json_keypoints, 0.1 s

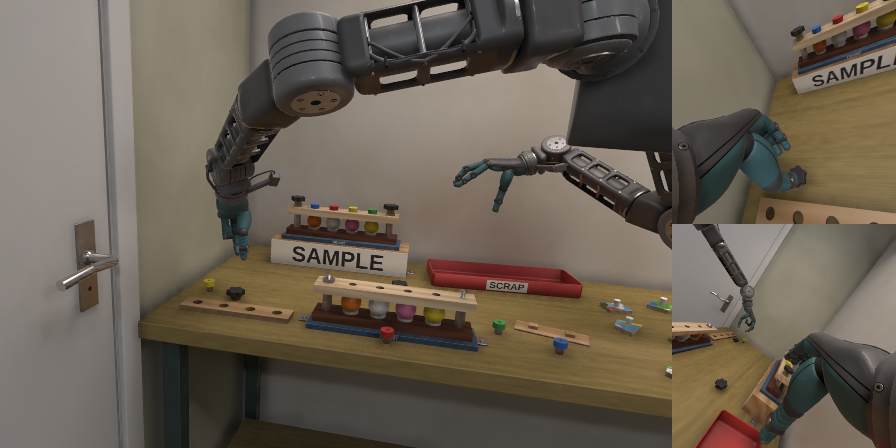R 355 -261 1097, 38 32 -87, 67 55 50, 96, tips 15 -12 123, 21 106 124, 4 106 125, -13 107 122. L 648 260 973, -11 -4 -99, -83 55 8, 34, tips 15 -22 124, 24 -71 125, 6 -72 125, -10 -40 66. Base. Camera -126 874 1263, 63 -75 -22, -76 -65 6
{"right": {"points": [309.8, -299.8, 1201.5, 315.9, -292.9, 1068.5, 394.0, -229.3, 1126.0], "thumb": [14.9, -12.0, 123.1], "index": [21.1, 105.7, 124.2], "middle": [3.9, 106.3, 125.3], "ring": [-12.5, 106.7, 121.6]}, "left": {"points": [661.5, 264.2, 1092.0, 625.0, 274.6, 974.9, 670.4, 245.0, 970.8], "thumb": [15.2, -22.1, 124.2], "index": [23.6, -71.3, 125.1], "middle": [5.9, -71.7, 125.2], "ring": [-9.8, -40.5, 65.6]}, "base": [0.0, 0.0, 0.000]}

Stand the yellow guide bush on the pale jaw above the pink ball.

{"right": {"points": [309.8, -299.9, 1201.6, 315.9, -293.0, 1068.6, 394.0, -229.4, 1126.1]}, "left": {"points": [686.8, 272.6, 1089.4, 651.5, 279.8, 971.4, 703.9, 257.5, 968.2], "thumb": [15.2, -21.2, 124.3], "index": [23.6, -73.1, 125.1], "middle": [5.9, -73.5, 125.2], "ring": [-9.8, -40.0, 66.4]}, "base": [-0.1, -0.1, 0.000]}
